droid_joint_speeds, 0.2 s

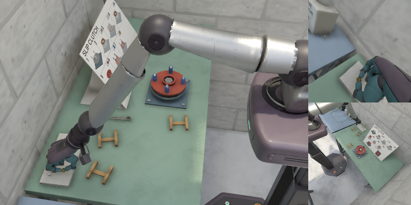R joints 0 83 14 64 -18 -3 -6, 708 127 897, 3 0 -100, 93 36 3, 2, tips 18 33 106, 18 58 108, 7 43 69, -10 40 61, -21 40 56. Torso joints 928. Base. Camera 308 679 1875, 11 -68 -73, -99 -16 0

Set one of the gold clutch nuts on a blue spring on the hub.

[0.18, -0.39, -0.34, 1.05, 0.19, -1.24, -0.03, 1.00, 0.000, 0.000, 0.000, 0.005, -0.007, -0.002, 0.000, 0.000, -0.005, 0.000, 0.005, -0.003, -0.002, 0.000, -0.005, 0.000, 0.000, 0.000, 0.00]
